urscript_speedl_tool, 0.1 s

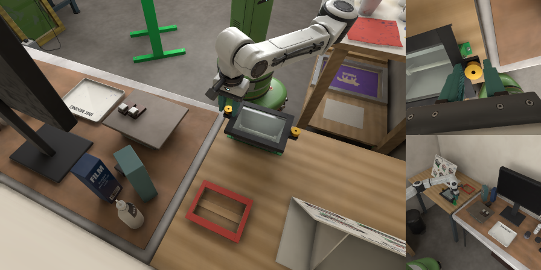R 68 560 501, 0 100 0, -87 1 50, 34. Base. Camera 692, -2 81 58, 100 3 0

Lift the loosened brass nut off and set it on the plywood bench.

speedl(in_tool([-0.002, 0.003, 0.005, -0.01, 0.00, -1.16]), a=5)
rq_move(254)
set_base([0.000, 0.000, 0.00])
